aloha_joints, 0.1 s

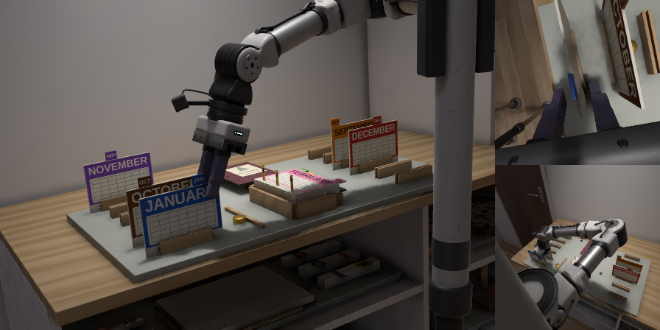R joints -3 98 -103 118 87 -53 11, 422 450 110, -14 35 -93, 94 35 0, 30. Torso joints 689. Base. Camera -604 544 418, 95 -16 -26, -18 -98 -8
[-0.051, 1.712, -1.802, 2.061, 1.514, -0.917, 0.197, 0.27, 0.689, 0.000, 0.000, 0.000]

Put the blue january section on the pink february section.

[-0.052, 1.712, -1.803, 2.061, 1.511, -0.916, 0.199, 0.00, 0.689, 0.000, 0.000, 0.000]
